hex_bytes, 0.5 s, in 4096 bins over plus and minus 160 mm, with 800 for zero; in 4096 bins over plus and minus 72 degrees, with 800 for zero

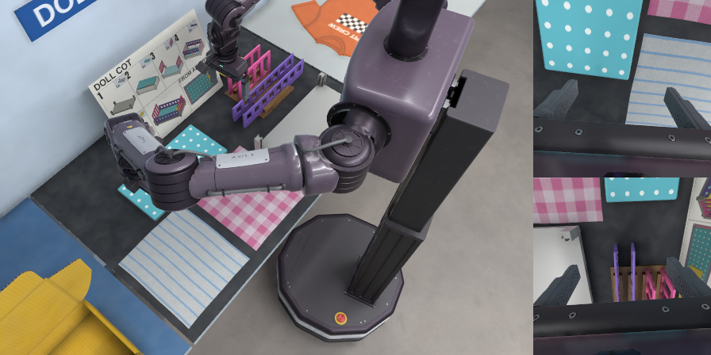R -106 978 890, 1 100 0, -81 1 59, 110. L -326 1079 588, 0 100 0, 81 0 -58, 110. Base. Camera 1203, 0 86 51, 100 0 0

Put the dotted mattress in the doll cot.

7FC8007FF8008008000008047FF7FD800800800000AE6B1F7B4
